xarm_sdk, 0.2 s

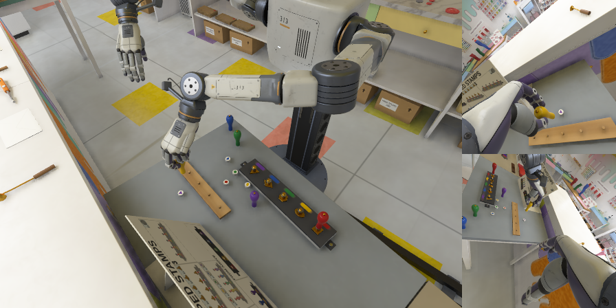R 540 -319 1113, 0 0 -100, 65 76 0, 96, tips 15 -12 123, 21 106 124, 4 106 125, -13 107 122, -28 104 102. L 667 21 1020, 1 -1 -100, -99 -16 -1, 20, tips 15 -28 124, 24 -62 125, 6 -64 126, -10 -42 56, -22 -42 51. Base. Camera 885 500 1638, -42 -48 -77, -71 70 -5
right.set_servo_cartesian([540.3, -319.2, 1112.6, 180.0, 0.0, 139.8])
right.set_gripper_position(850)
right.move_thumb(15.0, -12.0, 123.1)
right.move_index(21.1, 105.7, 124.2)
right.move_middle(4.0, 106.3, 125.3)
right.move_ring(-12.5, 106.7, 121.6)
right.move_little(-28.1, 104.4, 102.2)
left.set_servo_cartesian([666.9, 20.9, 1020.3, -179.5, -0.5, -80.5])
left.set_gripper_position(177)
left.move_thumb(14.9, -27.8, 124.3)
left.move_index(23.8, -61.9, 125.1)
left.move_middle(5.8, -63.6, 125.7)
left.move_ring(-10.3, -42.4, 56.1)
left.move_little(-21.9, -42.1, 51.1)
base.move(0.0, 0.0, 0.0)

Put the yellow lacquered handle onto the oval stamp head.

right.set_servo_cartesian([540.0, -319.0, 1112.5, 180.0, 0.0, 139.8])
right.move_ring(-12.6, 106.7, 121.6)
left.set_servo_cartesian([642.6, 65.9, 1018.3, -180.1, 0.0, -67.0])
left.set_gripper_position(46)
left.move_thumb(15.3, -43.3, 120.3)
left.move_index(22.7, -55.0, 123.0)
left.move_middle(5.6, -54.5, 122.4)
left.move_ring(-10.7, -42.6, 55.7)
left.move_little(-21.6, -42.1, 51.1)
base.move(0.0, 0.2, 0.0)
